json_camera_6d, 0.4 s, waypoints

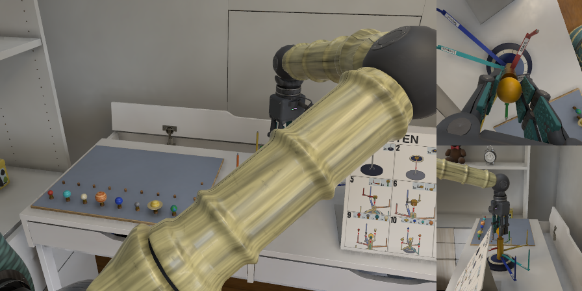R 179 0 1055, 0 89 46, -86 24 -46, 36. Camera 669, 0 -89 -46
{"arm": {"position": [0.179, 0.000, 1.055], "rotation": [0.517, 0.394, -0.760, -0.856, 0.239, -0.458], "gripper": 0.036}}

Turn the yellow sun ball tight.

{"arm": {"position": [0.179, 0.000, 1.054], "rotation": [0.524, 0.393, -0.756, -0.852, 0.242, -0.465], "gripper": 0.049}}
